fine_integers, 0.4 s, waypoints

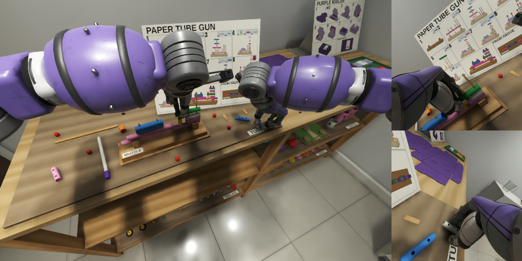R 482 -356 24, 0 1 -100, -6 -100 -1, 27, tips 15 26 124, 24 68 125, 7 68 125, -10 40 66. L 521 -68 121, 1 2 -100, -100 -8 -1, 8, tips 15 -34 124, 23 -58 125, 6 -57 125, -10 -43 55. Base. Head -15 49. Camera 179 -20 427, 63 -17 -75, -26 -97 0
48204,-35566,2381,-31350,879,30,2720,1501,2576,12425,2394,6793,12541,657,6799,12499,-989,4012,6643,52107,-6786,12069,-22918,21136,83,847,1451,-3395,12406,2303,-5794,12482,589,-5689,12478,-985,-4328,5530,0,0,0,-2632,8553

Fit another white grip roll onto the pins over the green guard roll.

48206,-35578,2417,-31349,882,25,2726,1526,2624,12432,2347,6706,12492,655,6732,12456,-988,4034,6576,52113,-6761,11229,-22923,21131,65,0,1499,-4595,12020,2228,-5301,12308,558,-5065,12223,-984,-4331,5523,2,-10,1,-2616,8542
